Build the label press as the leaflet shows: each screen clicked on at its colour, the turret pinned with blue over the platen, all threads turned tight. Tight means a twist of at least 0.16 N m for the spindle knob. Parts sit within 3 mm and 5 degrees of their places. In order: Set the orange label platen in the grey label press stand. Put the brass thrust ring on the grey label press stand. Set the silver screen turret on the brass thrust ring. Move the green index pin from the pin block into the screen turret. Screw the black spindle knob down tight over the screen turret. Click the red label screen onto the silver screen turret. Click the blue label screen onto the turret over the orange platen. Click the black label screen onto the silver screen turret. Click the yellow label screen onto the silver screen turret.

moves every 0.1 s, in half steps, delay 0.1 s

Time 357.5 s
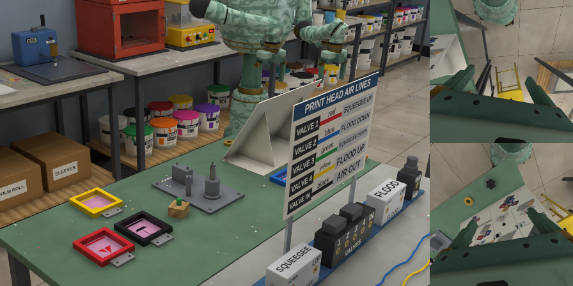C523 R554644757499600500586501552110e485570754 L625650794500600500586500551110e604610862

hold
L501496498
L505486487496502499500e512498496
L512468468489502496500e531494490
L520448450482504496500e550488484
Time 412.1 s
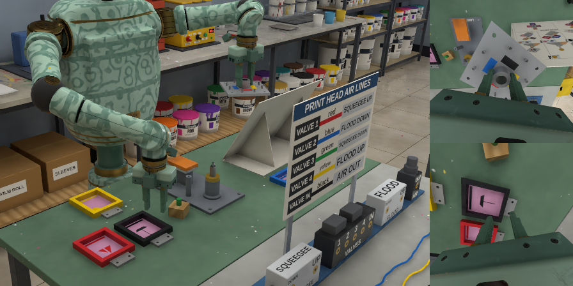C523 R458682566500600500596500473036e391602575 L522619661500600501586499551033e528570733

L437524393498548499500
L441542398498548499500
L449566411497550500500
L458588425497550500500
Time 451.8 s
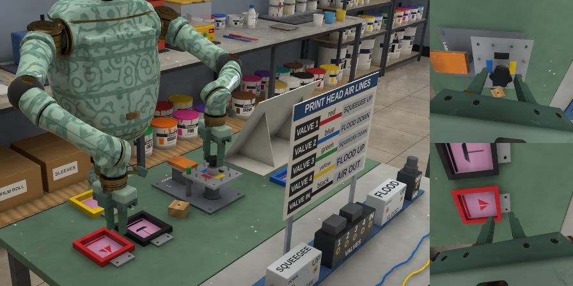C523 R436682538500600499582499443031e377601572 L499671624500600500570500429056e511613696

L498498501501382502500
L500500500501380502500
L500500500501382502500e501494497
L498498501500380500500
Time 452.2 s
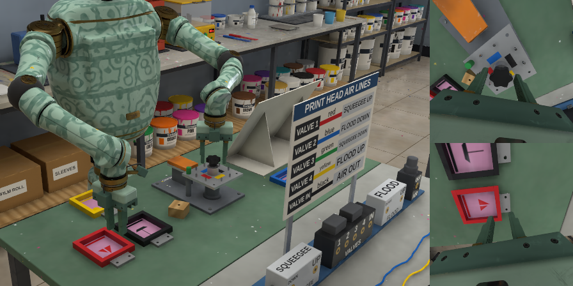C523 R436682538500600499582499443031e378601572 L500671624500600500599500511056e512610695

L498498501500382500500
L500498500501382502500
L500500500501380502500
L498498501500380500500
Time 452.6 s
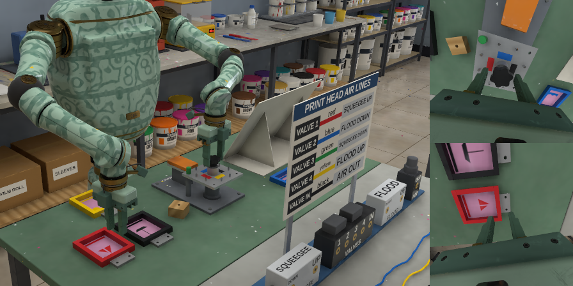C523 R436682538500600499582499443031e378601572 L499671624500600500554500584056e513608695

L499498503500390500500
L499500503500430500500
L500500500500482500480
L498500501500532500500
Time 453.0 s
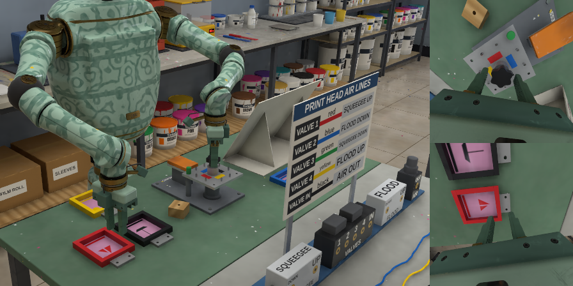C523 R436682538500600499582499443031e378601572 L500671624500600500493500600055e514605694

L498498501500568500500
L498498501500596500500
L498498501500612500494
L498498501500620500500
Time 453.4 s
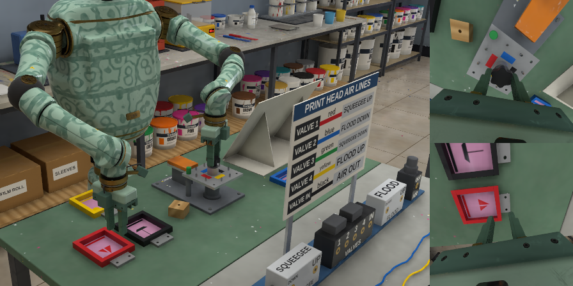C523 R436682538500600499582499443031e378601572 L500671624500600500546500589041e513606695

L498498501500620500500
L498498501500620500500
L498498501498618501500
L500498500498620501500
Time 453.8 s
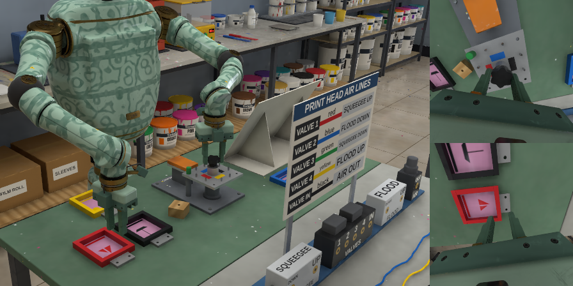C523 R436682538500600499582499443031e378601572 L499671624500600501598500519041e512609695

L500498500499620498500
L501498502499618498500
L501498502500620500500
L501498502497620499500
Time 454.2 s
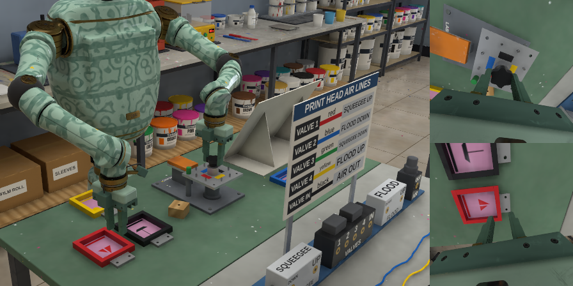C523 R436682538500600499582499443031e378601572 L499671624500600501576501435041e511612695

L501498502497618499500
L501498502499618498500
L501498502497620499500
L503498501497618499500
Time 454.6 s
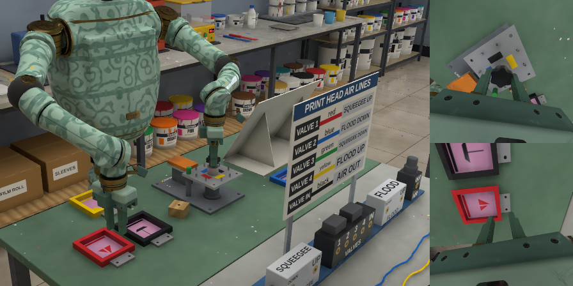C523 R436682538500600499582499443031e378601572 L499671624500600501496501400041e510614696

L503498501497618499500
L503498501497618499500
L503498501497620499500
L502498499498620501500
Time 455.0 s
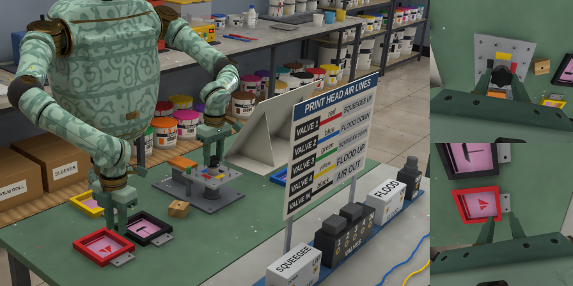C523 R436682538500600499582499443031e378601572 L499671625500600501420501440041e509616696

L502498499498620501500e492516503
L502498499498618501500
L502498499498612501500
L502498499498570501500
